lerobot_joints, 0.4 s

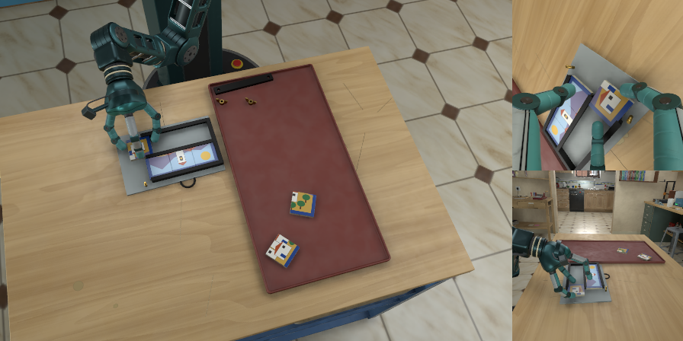R joints 76 20 120 56 -83 148, 343 -392 38, 54 -17 -82, -78 26 -57, 71, tips 0 -43 152, 38 22 152, -38 22 153. Torso joints 450. Base. Camera 907 -517 1028, -32 29 -90, 58 81 5
{"j1.pos": 76.2, "j2.pos": 20.3, "j3.pos": 120.5, "j4.pos": 55.7, "j5.pos": -83.2, "j6.pos": 147.6, "grip.pos": 48, "thumb_x.pos": 0.0, "thumb_y.pos": -43.4, "thumb_z.pos": 152.3, "index_x.pos": 37.9, "index_y.pos": 21.9, "index_z.pos": 152.5, "middle_x.pos": -37.8, "middle_y.pos": 21.8, "middle_z.pos": 152.8, "t1.pos": 450.0, "forward.pos": 0.0, "left.pos": 0.0, "turn_left.pos": 0.0}

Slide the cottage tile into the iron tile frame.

{"j1.pos": 75.9, "j2.pos": 21.4, "j3.pos": 119.5, "j4.pos": 57.2, "j5.pos": -84.3, "j6.pos": 155.5, "grip.pos": 48, "thumb_x.pos": 0.0, "thumb_y.pos": -43.6, "thumb_z.pos": 152.6, "index_x.pos": 38.3, "index_y.pos": 22.3, "index_z.pos": 152.5, "middle_x.pos": -37.2, "middle_y.pos": 22.1, "middle_z.pos": 152.8, "t1.pos": 450.0, "forward.pos": 0.0, "left.pos": 0.0, "turn_left.pos": 0.0}
